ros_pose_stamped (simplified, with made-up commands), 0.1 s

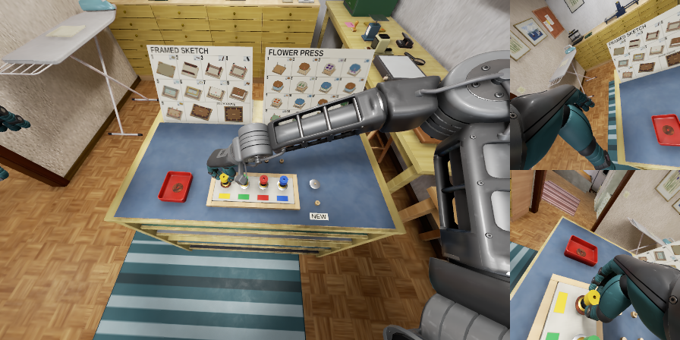R 520 -49 943, 0 0 -100, 72 70 0, 26, tips 15 26 125, 23 66 125, 6 67 125, -10 43 56. L 560 272 1213, 0 0 -100, -100 0 0, 96, tips 15 12 123, 21 -106 124, 4 -106 125, -13 -107 122. Base. Head -24 58. Camera 223 -28 1431, 49 -22 -85, -41 -91 0
right_pose: {position: {x: 0.5199, y: -0.0491, z: 0.9428}, orientation: {x: 0.388, y: 0.922, z: 0.001, w: 0.000}}
right_gripper: {position: 0.0257}
right_thumb: {thumb_x: 0.0145, thumb_y: 0.0257, thumb_z: 0.1246}
right_index: {index_x: 0.0234, index_y: 0.0656, index_z: 0.1255}
right_middle: {middle_x: 0.0058, middle_y: 0.0671, middle_z: 0.1251}
right_ring: {ring_x: -0.0099, ring_y: 0.0431, ring_z: 0.0560}
left_pose: {position: {x: 0.5604, y: 0.2717, z: 1.2126}, orientation: {x: 0.707, y: -0.707, z: 0.000, w: 0.001}}
left_gripper: {position: 0.0960}
left_thumb: {thumb_x: 0.0151, thumb_y: 0.0120, thumb_z: 0.1231}
left_index: {index_x: 0.0211, index_y: -0.1057, index_z: 0.1242}
left_middle: {middle_x: 0.0040, middle_y: -0.1062, middle_z: 0.1253}
left_ring: {ring_x: -0.0125, ring_y: -0.1069, ring_z: 0.1215}
base: {forward: 0.0000, left: 0.0000, turn_left: 0.000}
head: {pan: -0.421, tilt: 1.010}

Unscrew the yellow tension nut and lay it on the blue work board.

right_pose: {position: {x: 0.5201, y: -0.0485, z: 0.9429}, orientation: {x: 0.517, y: 0.856, z: 0.000, w: 0.000}}
right_gripper: {position: 0.0345}
right_thumb: {thumb_x: 0.0146, thumb_y: 0.0218, thumb_z: 0.1247}
right_index: {index_x: 0.0232, index_y: 0.0710, index_z: 0.1255}
right_middle: {middle_x: 0.0058, middle_y: 0.0711, middle_z: 0.1252}
right_ring: {ring_x: -0.0099, ring_y: 0.0420, ring_z: 0.0611}
left_pose: {position: {x: 0.5604, y: 0.2719, z: 1.2126}, orientation: {x: 0.707, y: -0.707, z: 0.000, w: 0.001}}
base: {forward: -0.0001, left: 0.0001, turn_left: 0.000}
